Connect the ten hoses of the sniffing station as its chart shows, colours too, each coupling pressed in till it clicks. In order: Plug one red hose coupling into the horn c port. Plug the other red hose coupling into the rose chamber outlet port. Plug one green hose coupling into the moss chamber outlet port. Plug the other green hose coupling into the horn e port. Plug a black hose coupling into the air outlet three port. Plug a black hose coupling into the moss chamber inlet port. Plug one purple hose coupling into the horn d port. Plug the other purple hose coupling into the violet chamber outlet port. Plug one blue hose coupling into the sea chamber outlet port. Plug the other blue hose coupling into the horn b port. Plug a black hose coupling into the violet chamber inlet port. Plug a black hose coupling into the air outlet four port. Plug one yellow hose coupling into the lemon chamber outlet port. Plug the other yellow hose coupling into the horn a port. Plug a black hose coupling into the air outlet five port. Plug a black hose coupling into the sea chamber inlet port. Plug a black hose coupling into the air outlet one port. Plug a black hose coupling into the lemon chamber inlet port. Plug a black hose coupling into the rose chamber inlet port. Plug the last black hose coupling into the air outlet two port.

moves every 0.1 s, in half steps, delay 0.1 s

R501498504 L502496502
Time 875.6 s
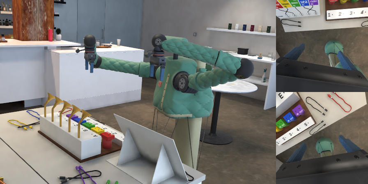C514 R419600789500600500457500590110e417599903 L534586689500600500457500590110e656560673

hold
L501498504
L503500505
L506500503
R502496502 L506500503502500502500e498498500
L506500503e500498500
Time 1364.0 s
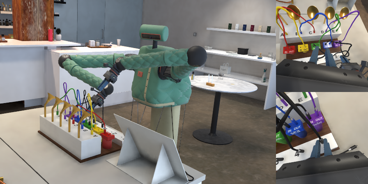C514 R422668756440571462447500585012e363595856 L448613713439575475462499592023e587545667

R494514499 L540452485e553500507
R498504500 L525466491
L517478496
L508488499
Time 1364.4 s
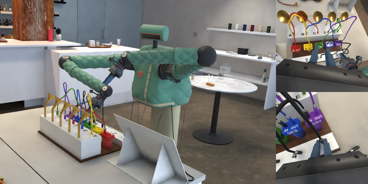C514 R420671755440571462447500584012e363597856 L455604710439576476462499593023e600545668

hold
hold
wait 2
R499498504
R497498506 L499496506
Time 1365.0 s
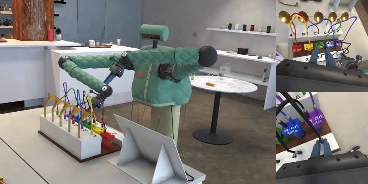C514 R420671755440571462446500584012e363597856 L456603709439576475462500592023e602545669

hold
L497496506
hold
hold
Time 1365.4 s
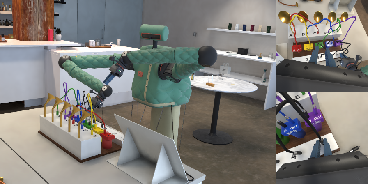C514 R420671756441571462446500584012e363597857 L456603710439576475462500592023e601544669

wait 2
R501500504498500502500
R501504504497500504500
R503508505497500504500
R504508503497500504500
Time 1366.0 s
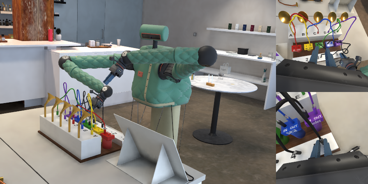C514 R420672756439570462446500584012e363597856 L456603710439576475462500592023e601544669

R502508502
R499508504
R499508504
R502508502
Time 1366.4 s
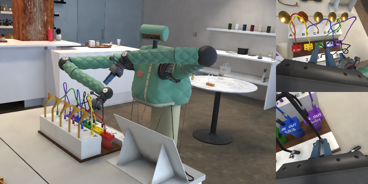C514 R420674756439569461446500584012e363599855 L456603709439576475462499592023e601544669

R502508502
R500510502
R500512502
R500514502
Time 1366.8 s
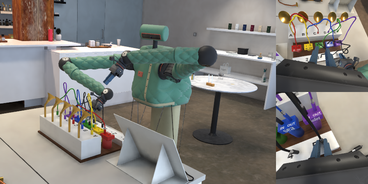C514 R421676756438568461446500584012e363600855 L456603710439576475462500592023e601544669

R500516502
R500514502
R500508502
R500504502
R500498502
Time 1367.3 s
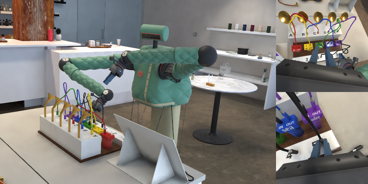C514 R421677756438568461447500585012e363601855 L456603710439576475462500592023e601544669

R500496502
R500498502 L501496504
hold
hold
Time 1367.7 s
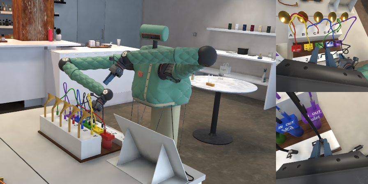C514 R420677756439569461446500584012e363601855 L456603709439576475462500592023e601544669

hold
L499500508502498500500
R500498502500500500514 L496504514506496503509
R500498502500500500511 L491510523512492504500
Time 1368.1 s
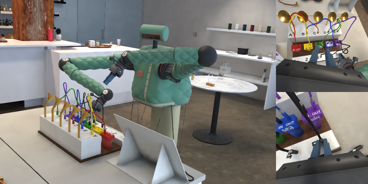C514 R420677756439569461446500584012e363601855 L456604710439576476461498592023e601544669

R500494502 L488516531518488504500
R501486504 L482522540522486503500
R505474505 L479528548527484506500e451508491
R507462507 L476532553531480506500
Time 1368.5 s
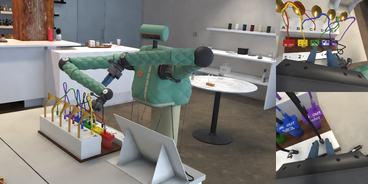C514 R421675756439569461446500584023e363600855 L453608716439577481453485587032e596546667

R509452507 L478530554532480504500
R513444510 L478530554530480504500
R518436513 L478530554530480504500
R522428517 L479530552530482502500e447520491
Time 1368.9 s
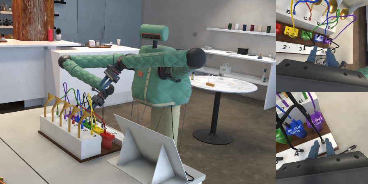C514 R423665757439569461446500584023e363595855 L448615727439578489442465574032e586548665

R522426519 L479528548530482502500e450520493
R520416519 L479528550530482502500
R515412520 L479530552530480502500
R508406517 L476532553530480500500
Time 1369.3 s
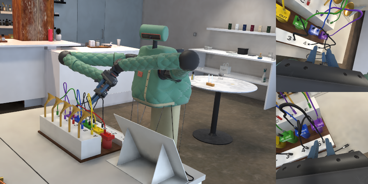C514 R427650761439569461446500584023e363587856 L443621736439579497434450556032e577551664

R498408516e500442526 L476532553531480498500
R490406515 L477530551531480498500
R486396514 L478532554533478498500e446540495
R486392514 L478532554533478498500e446542496
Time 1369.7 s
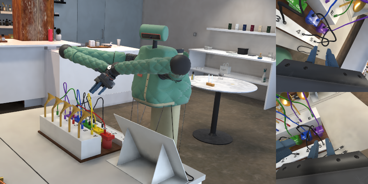C514 R426631764439569461446500584023e363575861 L438629746439579506426441533032e565558663

R486394514 L479530552531480496500
R486394514 L478532554531480494500
R494382513 L473546549527478494500
R498380516 L469552548521478495500
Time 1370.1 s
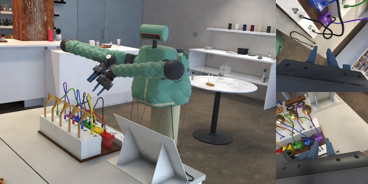C514 R422610766436566461446498584023e364563869 L434634757441579517421439507032e558565662

R486396514e509460554 L475532549525478495500e441548502
R481402518e509464552 L479528550527478494500e449548503
R479406519e507472553 L481528552529478492500e451554503
R468420526e503488563 L481530552529480492500e451560505
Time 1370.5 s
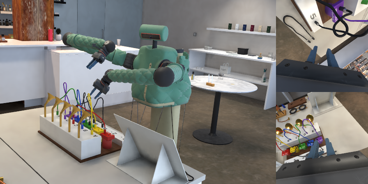C514 R419589769438569461446500584023e366552879 L429642767442578523419444484032e545576663

R457440534e500504575 L479530550529480492500e455560506
R441462546e497522591 L479532550530480490500
R430480555e498536605 L481530550530480488500
R423492560e501546611 L481528548528482488500
